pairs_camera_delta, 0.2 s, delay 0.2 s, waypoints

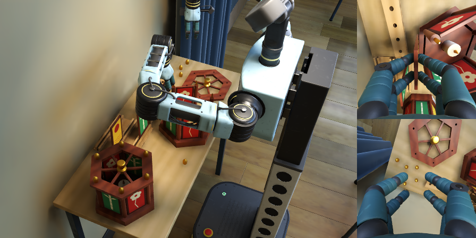R 55 -375 1783, -2 69 73, 5 73 -69, 28, tips 19 -22 131, 19 22 131, -19 21 131, -19 -22 131. L -65 -117 1626, -2 68 73, 93 28 -24, 0, tips 18 7 130, 19 -8 131, -19 -7 131, -19 7 130. Base. Camera 1285, 2 -68 -73

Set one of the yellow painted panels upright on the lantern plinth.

R: position x=+0 y=+0 z=+0 rotation rx=+0.1 ry=+0.0 rz=+0.1 grip=+1 thumb thumb_x=+0 thumb_y=+0 thumb_z=+1 index index_x=+0 index_y=-1 index_z=+0 middle middle_x=+0 middle_y=+0 middle_z=+0 ring ring_x=+0 ring_y=+0 ring_z=+0 | L: position x=+7 y=+3 z=-2 rotation rx=+0.0 ry=+0.1 rz=-0.1 grip=+1 thumb thumb_x=+0 thumb_y=-30 thumb_z=-23 index index_x=+0 index_y=+44 index_z=-42 middle middle_x=+0 middle_y=+43 middle_z=-42 ring ring_x=+0 ring_y=-42 ring_z=-40 | base forward=+0 left=+0 turn_left=+0.0
